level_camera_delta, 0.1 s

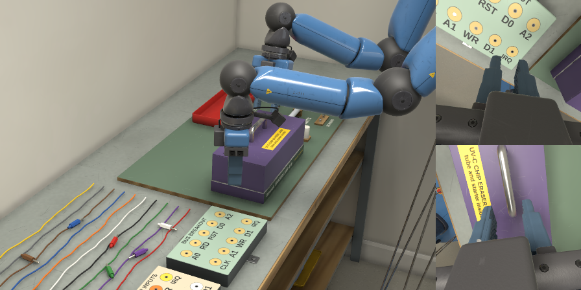R 138 689 1597, -13 95 -28, -91 0 42, 34. L 53 716 1277, 0 100 0, 0 0 100, 20. Base. Camera 873, 1 45 89, 100 -2 0

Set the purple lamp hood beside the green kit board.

R487501482497500501500 L500500500 B500500500
